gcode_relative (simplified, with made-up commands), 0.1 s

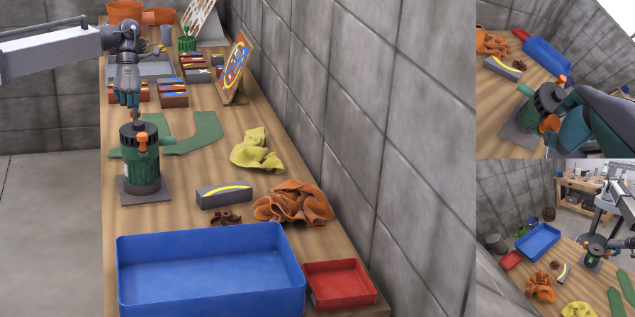R 635 387 213, -1 0 -100, 15 -99 0, 10, tips 16 25 122, 16 69 123, 7 32 70, -8 28 65, -17 31 57. Base. Camera 981 -1387 990, -2 89 -46, 100 3 1

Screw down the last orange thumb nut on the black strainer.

G91 G1 X0.0 Y0.0 Z0.0 A0.2 B0.2 C11.2 S19.0
M100 (thumb) -0.5 -1.7 -0.2
M100 (index) 0.0 2.2 0.0
M100 (middle) 0.0 0.4 3.6
M100 (ring) 0.1 -0.2 2.6
M100 (little) -0.2 0.0 2.3
